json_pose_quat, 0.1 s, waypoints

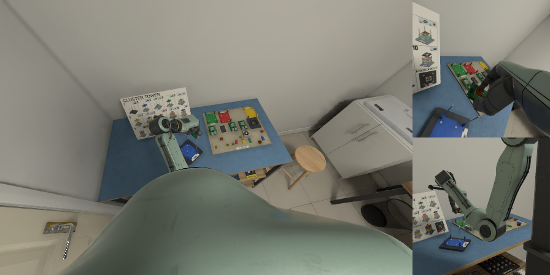R 569 -27 209, 10 -15 -98, 48 -86 18, 18, tips 20 31 148, 20 81 150, 8 54 76, -14 52 67. Base. Camera 98 -14 870, 52 -11 -85, -20 -98 0
{"arm": {"position": [0.569, -0.027, 0.209], "rotation": [0.086, 0.964, 0.250, 0.029], "gripper": 0.018, "thumb": [0.020, 0.031, 0.148], "index": [0.020, 0.081, 0.150], "middle": [0.008, 0.054, 0.076], "ring": [-0.014, 0.052, 0.067]}, "base": [0.000, 0.000, 0.000]}

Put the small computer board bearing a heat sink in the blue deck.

{"arm": {"position": [0.539, 0.033, 0.177], "rotation": [0.083, 0.949, 0.304, 0.025], "gripper": 0.003, "thumb": [0.022, 0.049, 0.144], "index": [0.023, 0.064, 0.145], "middle": [0.008, 0.053, 0.077], "ring": [-0.013, 0.052, 0.067]}}
